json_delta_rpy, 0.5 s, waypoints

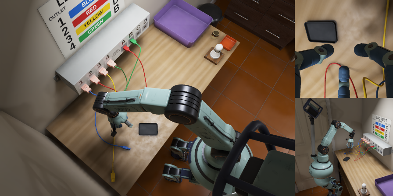R 430 14 934, -29 -5 -96, 93 -27 -26, 36, tips 0 -26 147, 23 13 147, -22 13 147. Base. Camera 267 280 1978, 9 -38 -92, -94 -33 4

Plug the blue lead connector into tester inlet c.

{"arm": {"position": {"x": 2.0, "y": 86.5, "z": -78.3}, "rotation": {"roll": 14.5, "pitch": 31.5, "yaw": 14.7}, "thumb": {"thumb_x": 0.0, "thumb_y": 0.3, "thumb_z": -0.1}, "index": {"index_x": 0.7, "index_y": -0.3, "index_z": 0.1}, "middle": {"middle_x": -0.1, "middle_y": 0.1, "middle_z": 0.0}}}
